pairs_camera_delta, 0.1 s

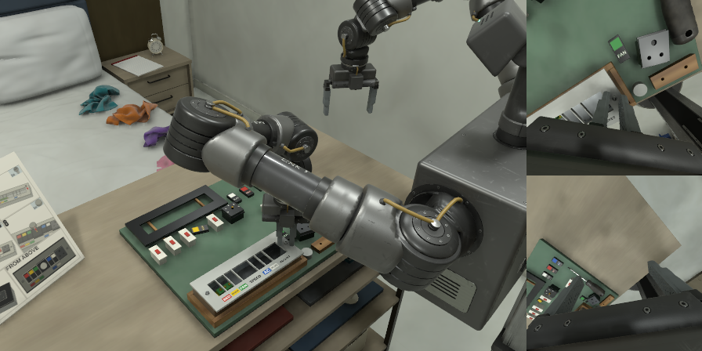R 229 -180 1269, 0 81 58, 99 -7 10, 110. L 53 151 1107, -1 81 59, 100 4 -5, 17. Base. Camera 848, 0 -81 -59

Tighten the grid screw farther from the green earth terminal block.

R: position x=+0 y=+0 z=+0 | L: position x=+1 y=+0 z=+0 rotation rx=+0.0 ry=+11.4 rz=+8.2 grip=-17 | base forward=+0 left=+0 turn_left=+0.0
